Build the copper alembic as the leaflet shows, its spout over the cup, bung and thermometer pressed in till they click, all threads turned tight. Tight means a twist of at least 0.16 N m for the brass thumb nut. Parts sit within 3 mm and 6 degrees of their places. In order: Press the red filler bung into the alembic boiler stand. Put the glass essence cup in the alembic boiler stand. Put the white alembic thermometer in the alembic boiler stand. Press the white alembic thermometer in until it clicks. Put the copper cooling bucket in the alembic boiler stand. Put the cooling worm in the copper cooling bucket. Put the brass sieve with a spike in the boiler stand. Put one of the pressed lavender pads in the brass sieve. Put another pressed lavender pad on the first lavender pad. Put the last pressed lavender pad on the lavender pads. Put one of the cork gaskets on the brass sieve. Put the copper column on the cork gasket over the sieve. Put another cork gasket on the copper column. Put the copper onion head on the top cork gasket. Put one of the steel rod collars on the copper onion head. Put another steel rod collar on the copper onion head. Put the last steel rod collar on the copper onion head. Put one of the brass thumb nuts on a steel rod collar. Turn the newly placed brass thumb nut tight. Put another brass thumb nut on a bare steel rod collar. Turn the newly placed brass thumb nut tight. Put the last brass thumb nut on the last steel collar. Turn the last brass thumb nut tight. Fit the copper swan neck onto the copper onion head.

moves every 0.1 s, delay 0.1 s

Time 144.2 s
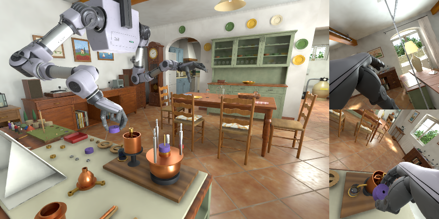C514 R450559411499600501592500539038t515519624i523572626m505572625r488543556l472540551e359500432 L553512518542571443429565528096t515512623i526395624m505394625r484394622l460398603e446520586

R551479480499497500500
R552481483500497500500
R553482485500497500500
R555483488500497500500
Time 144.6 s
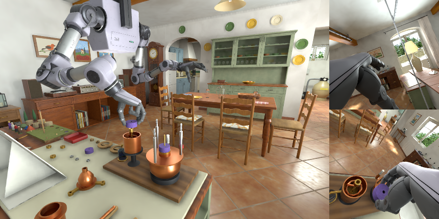C514 R469552404499600501590500543038t515519624i523572626m505572625r488543556l472540551e380510432 L553512518542571443429565528096t515512623i526395624m505394625r484394622l460398603e446520586

R554485491499497500500
R554489494
R548497497500498500500
R529513499
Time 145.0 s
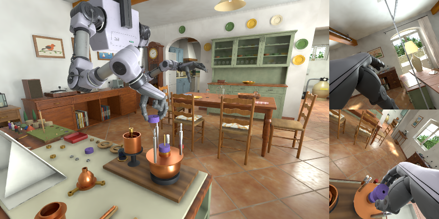C514 R494546399499600501589500546038t515519624i523572626m505572625r488543556l472540551e416513435 L553512518543571443429565528096t515512623i526395624m505394625r484394622l460398603e446520586

R511527500
R499532500
R499526500
R500515500
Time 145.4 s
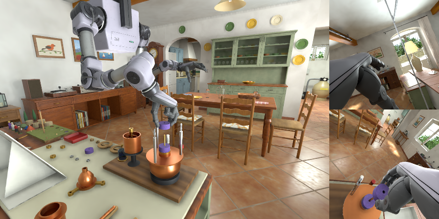C514 R499554399499600502588500548038t515519624i523572626m505572625r488543556l472540551e420514437 L553512518542571443429565528096t515512623i526395624m505394625r484394622l460398603e446520586

R499506500
hold
hold
R500500500
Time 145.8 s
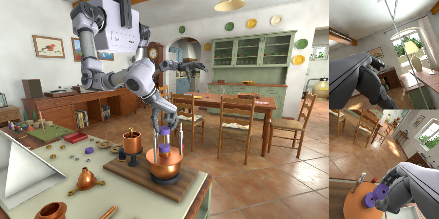C514 R499558399499600501588500547038t515519624i523572626m505572625r488543556l472540551e420514438 L553512518542571443429565528096t515512623i526395624m505394625r484394622l460398603e446520587

R500502500
R500504500499500499500
R500504500
R499504500
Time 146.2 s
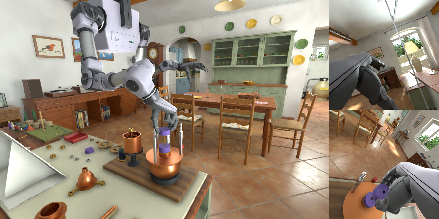C514 R499559399500600500588500547038t515519624i523572626m505572625r488543556l472540551e420514438 L553512518542571443429565528096t515512623i526395624m505394625r484394622l460398603e446520587

R500504499
R500504500
R500503500
R500503500
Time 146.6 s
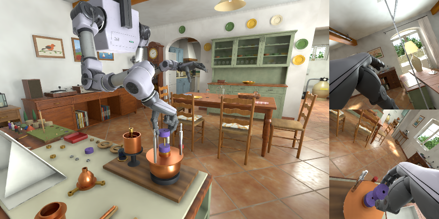C514 R499561399500600500588500547038t515519624i523572626m505572625r488543556l472540551e420514438 L553512518542571443429565528096t515512623i526395624m505394625r484394622l460398603e446520587

R500502500
hold
hold
R500509500
R500519500
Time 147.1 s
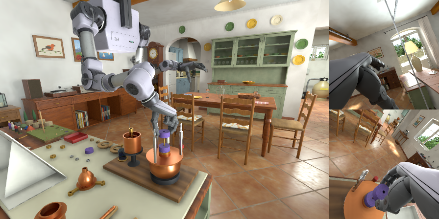C514 R499562399500600500588500547038t515519624i523572626m505572625r488543556l472540551e420514439 L553512518542571443429565528096t515512623i526395624m505394625r484394622l460398603e446520587

R500522500
R500518500
R500513500
R500509500t500509499i500495499m500496499
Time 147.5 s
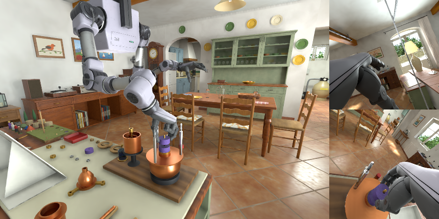C514 R499570399500600500588500547038t515519624i523572626m505572625r488543556l472540551e421514439 L553512518542571443429565528096t515512623i526395624m505394625r484394622l460398603e446520586

R500505500t500503500i500498500m500498500
Rt500499500i500501500m500501500
hold
Ri500501500m500501500
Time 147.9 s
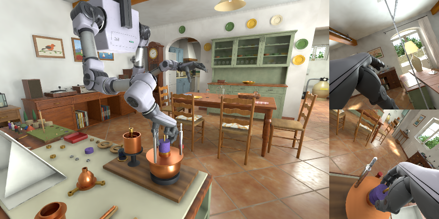C514 R499572399500600500588500547041t515517625i523573626m505574626r488543556l472540551e421514439 L553512518542571443429565528096t515512623i526395624m505394625r484394622l460398603e446520586

Rt500499500i500501500m500501500
Rt500497500i500503500m500503500
Rt500493500i501508500m500507500r500499503l500499502
Ri501508500m500507500r500498506l500499504
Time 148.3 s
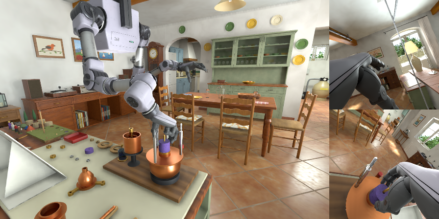C514 R499572399500600500588500547048t515514625i523577626m505577626r488542556l472540551e421514439 L553512518542571443429565528096t515512623i526395624m505394625r484394622l460398603e446520587

Rt500497500r500497507l500499504
Rr500499506l500499505
Rr500500504l500499504
Rr500500503l500499504
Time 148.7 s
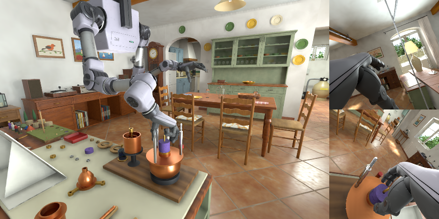C514 R499572399500600500588500547056t515511625i524582626m505582626r489540564l473539556e421514439 L553512518542571443429565528096t515512623i526395624m505394625r484394622l460398603e446520587

hold
hold
R500489500
R500477500
R500469500
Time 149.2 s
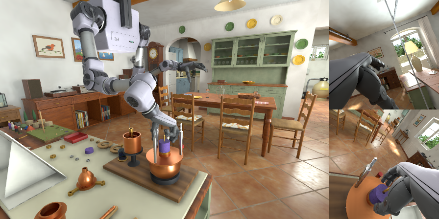C514 R499570399500600500588500547056t515511625i524582626m505582626r489540566l473538559e421514439 L553512518542571443429565528096t515512623i526395624m505394625r484394622l460398603e446520587

R500466500
R500463500
R497463500
R479470502501497500500
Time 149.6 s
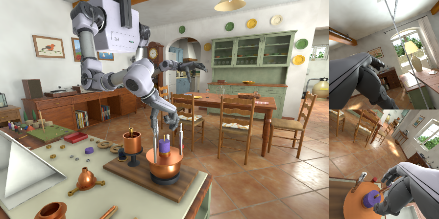C514 R499554399500600500588500547056t515511625i524582626m505582626r489540566l473538559e418514437 L553512518542571443429565528096t515512623i526395624m505394625r484394622l460398603e446520587

R458480504501494501500
R445489507500492501500
R443495510500490500500
R443500514501489500500
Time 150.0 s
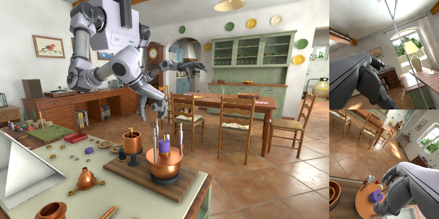C514 R485546401500600499585501553056t515511625i524582626m505582626r489540566l473538559e403513433 L553512518542571443429565528096t515512623i526395624m505394625r484394622l460398603e447520587

R444503516501488500500
R445506518501487500500
R446509520501487500500
R447511521501486500500
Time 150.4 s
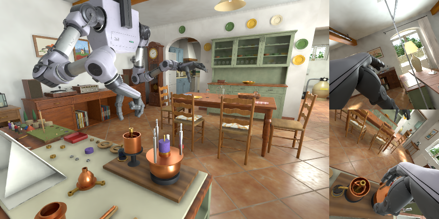C514 R459547408500600499573501568056t515511625i524582626m505582626r489540566l473538559e368500424 L553512518542571443429565528096t515512623i526395624m505394625r484394622l460398603e447520587

R447513523501486500500m500501500
R450515524501486500500
R451518526501485500500
R452520528501485500500
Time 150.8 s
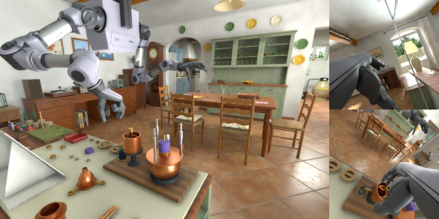C514 R440552417500600500560500580056t515511625i524582626m505583626r489540566l473538559e354485419 L553512518542571443429565528096t515512623i526395624m505394625r484394622l460398603e447520587

R455521528501485501500t500499500i500501500
R457523529500485501500
R458526530500486500500
R460527531500487500500
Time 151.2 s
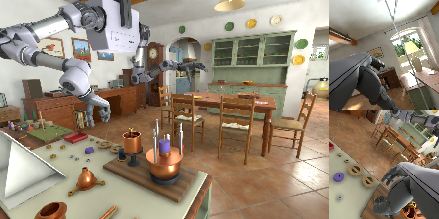C514 R421561429500600500541500591057t515511625i524583626m505583626r489540566l473538559e344476422 L553512518542571443429565528096t515512623i526395624m505394625r484394622l460398603e446520587

R461530532500486500500
R465532532500487501500
R467534531500488501500
R469537531500489501500
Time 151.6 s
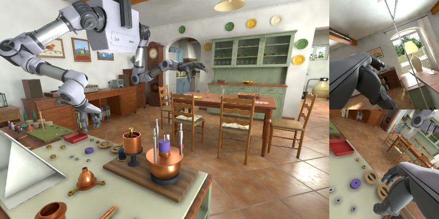C514 R405573442500600500522500597057t515510625i524583626m505583626r489540566l473538559e338484440 L553512518542571443429565528096t515512623i526395624m505394625r484394622l460398603e446520587

R473539530500490500500
R478543527500491500500
R484543521500493501500
R491538513500495501500
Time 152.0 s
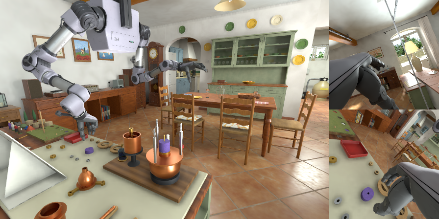C514 R393593456500600500506500600057t515510625i524583626m505583626r489540566l473538559e342499469 L553512518542571443429565528096t515512623i526395624m505394625r484394622l460398603e446520586

R497527505
R499515501
hold
R500500500
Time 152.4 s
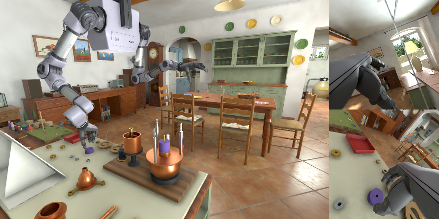C514 R391602459499600501503499600057t515510625i524583626m505583626r489540566l473538559e347503473 L553512518542571443429565528096t515512623i526395624m505394625r484394622l460398603e446520586

hold
hold
hold
R500509499
R501518499499500499500
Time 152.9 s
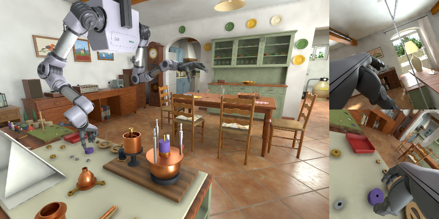C514 R391602458499600500503500600057t515510625i524583626m505583626r489540566l473538559e347503473 L553512518542571443429565528096t515512623i526395624m505394625r484394622l460398603e446520587

R502521499
R500519500
R500511499
hold
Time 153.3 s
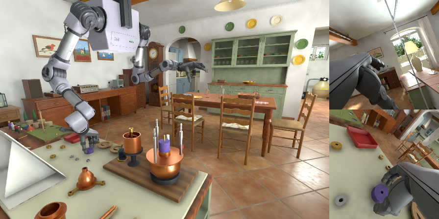C514 R391611458500600500503500600057t515510625i524583626m505583626r489540566l473538559e353508474 L553512518542571443429565528096t515512623i526395624m505394625r484394622l460398603e446520586

hold
Rt500502500i500499500m500498500
Rt500505500i500496500m500495500
Rm500495500
Rt500505500i500496500m500494500
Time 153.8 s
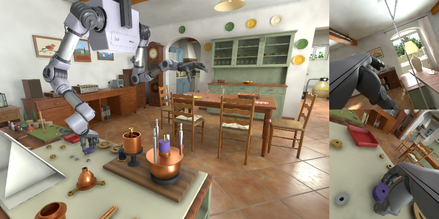C514 R391611458500600499503501600054t515512625i524582626m505581626r489540566l473538559e353508474 L553512518542571443429565528096t515512623i526395624m505394625r484394622l460398603e446520586

Rt500504500i500495500m500494500
Rt500504500i500495500m500494500
Rt500504500i499494500m500494500
Rt500499500i499494500m500499500
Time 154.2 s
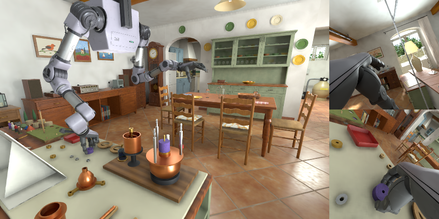C514 R391611458500600499503501600042t515517625i523575626m505573626r489540566l473538559e353508474 L553512518542571443429565528096t515512623i526395624m505394625r484394622l460398603e446520587

Ri499494500
Rt500503499i500498499m500497499
Rt501510499i500498499m500495499r500500499l500500499
Rr500500497l500500497
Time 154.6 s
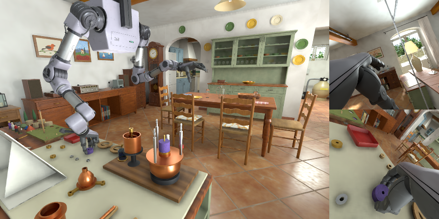C514 R391611458500600499503501600040t515516624i523571626m505572626r489540566l473538559e353507474 L553512518542571443429565528096t515512623i526395624m505394625r484394622l460398603e446520587

Rt501508499
Rt501508499i500496500r500500497
Rt500509498i500496499m500495498r500500497l500500498
Rt500509499i500495499l500500498
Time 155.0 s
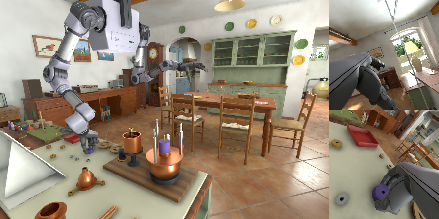C514 R391611458500600499503501600039t515518624i523572626m505572626r489540562l473538556e353507474 L553512518542571443429565528096t515512623i526395624m505394625r484394622l460398603e446520587

Rr500500497l500500498
R500498500t501510499l500501498
R500489501r500501497l500501498
R500478499t501511498l500501498
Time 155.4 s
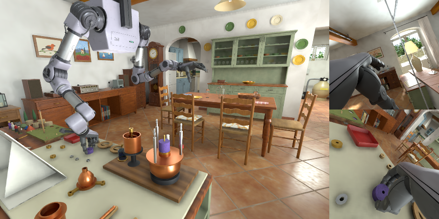C514 R391610458500600499503501600038t515518624i523571625m505571625r489540559l473538554e351507474 L553512518542571443429565528096t515512623i526395624m505394625r484394622l460398603e446520587

R504466494500502500500m500494498r500501498l500501498
R509459487500505500500r500501499
R517457479501507500500t501512498i500494499r500501499l500501499
R523461473501508500500r500501499
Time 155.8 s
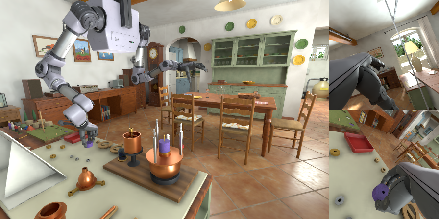C514 R394596455500600499508501600038t515518624i523571625m505571625r488541557l472540551e343499465 L553512518542571443429565528096t515512623i526395624m505394625r484394622l460398603e446520587

R529464469500510500500r500501499
R531468468500511500500
R535470467501512500500
R537473467501512499500
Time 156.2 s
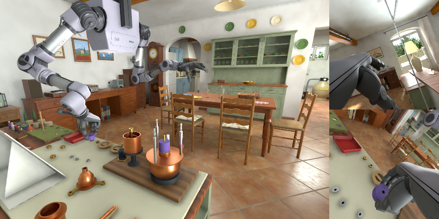C514 R406581442499600499522501598038t515518624i523571625m505571625r488543556l472540551e342493446 L553512518542571443429565528096t515512623i526395624m505394625r484394622l460398603e446520587

R538474469500513499500
R539475470500513500500
R540477471500513500500
R542478472500514499500
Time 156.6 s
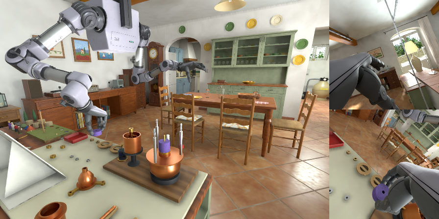C514 R421570429499600500539500592038t515518624i523571625m505571625r488543556l472540551e348491432 L553512518542571443429565528096t515512623i526395624m505394625r484394622l460398603e446520586

R542479473500514499500
R543480475500514500500
R545480476500514500500
R546481477499514500500
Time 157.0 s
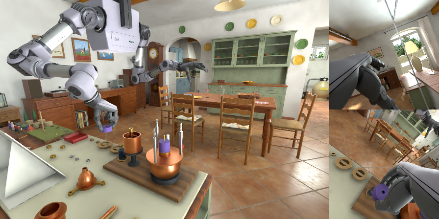C514 R439561417500600500557500582038t515518624i523571625m505571625r488543556l472540551e358496428 L553512518542571443429565528096t515512623i526395624m505394625r484394622l460398603e446520586

R547482478499514500500
R549482480500514499500
R550483481500513499500
R550484482499512500500
